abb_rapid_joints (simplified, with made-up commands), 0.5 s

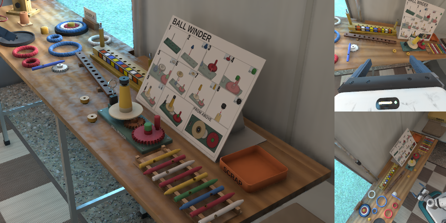R joints -65 -17 145 -73 48 -92, 340 224 229, 81 5 -59, 30 -89 34, 110. Torso joints 393. Base. Camera 646 -1147 745, 11 85 -51, 99 -13 0
MoveAbsJ [-65.0,-16.6,145.0,-72.7,48.1,-92.4], v10, fine, tool0;
g_MoveTo 110.0;
Set_torso [393.4];
Set_base [0.0,0.0,0.0];

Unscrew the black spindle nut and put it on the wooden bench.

MoveAbsJ [-64.8,-16.5,145.0,-72.7,48.0,-92.5], v50, fine, tool0;
Set_base [23.6,0.0,0.0];
